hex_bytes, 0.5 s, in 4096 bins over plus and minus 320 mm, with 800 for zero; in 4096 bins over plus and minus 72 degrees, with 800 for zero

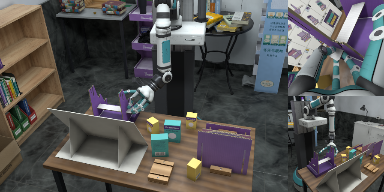R -129 936 1335, -75 51 -43, 44 86 25, 23, tips 0 -13 148, 110 -36 130, 13 19 152, -13 19 152, -35 -11 147. Base. Camera 1035, -3 54 84, 100 6 0

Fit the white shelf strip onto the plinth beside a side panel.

800800800800800800C5480083D7EB8008008008228367F97DE83F7FB800800800800800800
